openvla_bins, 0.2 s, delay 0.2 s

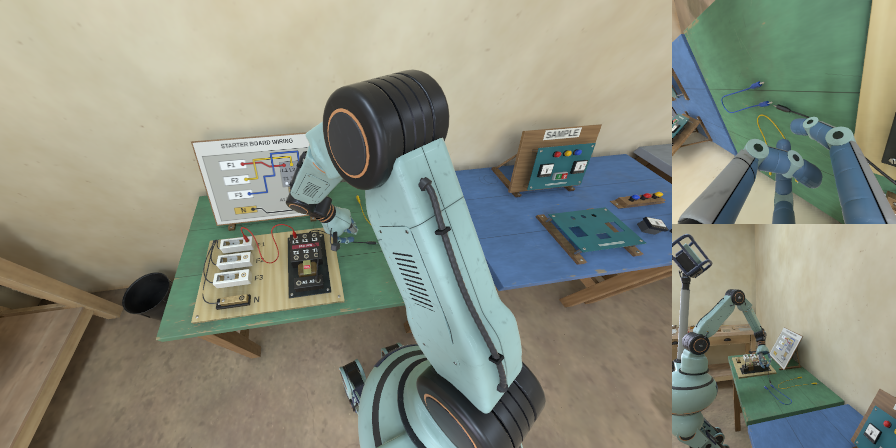R 62 35 741, 57 42 71, -72 -16 67, 26, tips 0 28 102, 15 9 147, -15 8 146. Base. Head -20 53. Camera 718, 0 -60 -80

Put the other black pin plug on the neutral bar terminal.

134 130 139 107 123 111 46 128 128 128 128 128 128 128 128 128 128 128 128 128 128
